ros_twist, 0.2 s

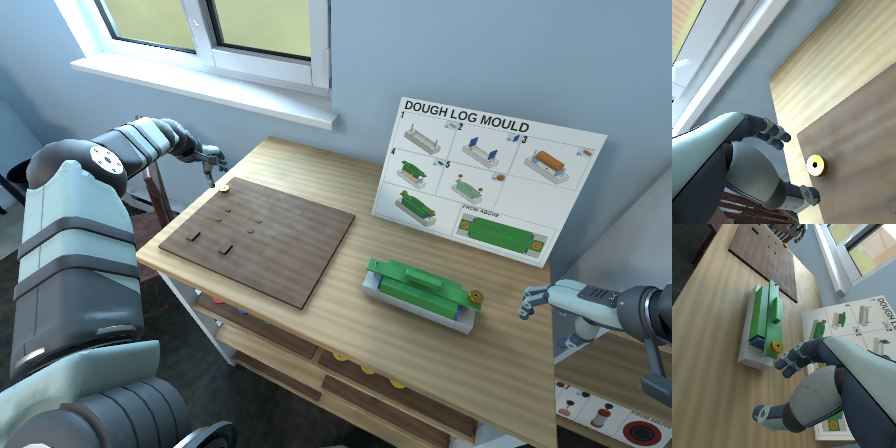R 438 -176 958, 0 1 -100, 53 85 1, 44, tips 12 11 104, 20 67 105, 5 67 105, -9 34 56. L 587 597 893, 0 0 -100, -96 -26 0, 57, tips 13 -4 105, 20 -74 106, 5 -74 106, -8 -34 55. Base. Head 24 47. Camera 127 34 1400, 62 28 -73, 41 -91 0

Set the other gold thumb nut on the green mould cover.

right_twist: {linear: {x: 0.000, y: 0.000, z: 0.000}, angular: {x: 0.00, y: 0.00, z: 0.00}}
right_gripper: {position: 0.044}
right_thumb: {thumb_x: 0.000, thumb_y: 0.000, thumb_z: 0.000}
right_index: {index_x: 0.000, index_y: 0.000, index_z: 0.000}
right_middle: {middle_x: 0.000, middle_y: 0.000, middle_z: 0.000}
right_ring: {ring_x: 0.000, ring_y: 0.000, ring_z: 0.000}
left_twist: {linear: {x: 0.023, y: -0.002, z: -0.096}, angular: {x: 0.01, y: -0.03, z: 0.00}}
left_gripper: {position: 0.042}
left_thumb: {thumb_x: 0.000, thumb_y: -0.033, thumb_z: 0.000}
left_index: {index_x: 0.000, index_y: 0.031, index_z: 0.000}
left_middle: {middle_x: 0.000, middle_y: 0.038, middle_z: 0.000}
left_ring: {ring_x: 0.000, ring_y: 0.000, ring_z: 0.000}
cmd_vel: {linear: {x: 0.000, y: 0.000}, angular: {z: 0.00}}
head: {pan: 0.00, tilt: 0.00}
